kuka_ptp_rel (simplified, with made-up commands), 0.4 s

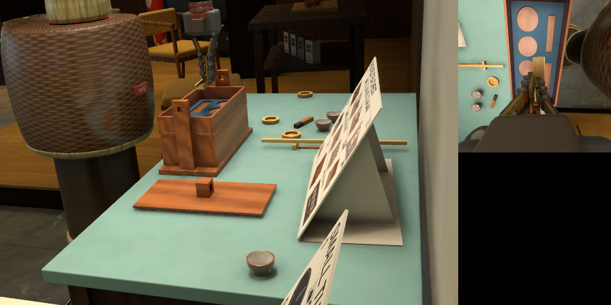R joints -24 1 57 112 -3 10 105, 337 133 988, 1 -1 -100, -98 -20 -1, 3. Torso joints 427. Base. Camera 1029 -1159 1313, -42 84 -35, 90 42 -9

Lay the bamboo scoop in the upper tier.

PTP_REL {A1 -5.35, A2 -0.56, A3 1.26, A4 1.20, A5 -1.37, A6 -1.94, A7 10.23}
GRIP(0.0)
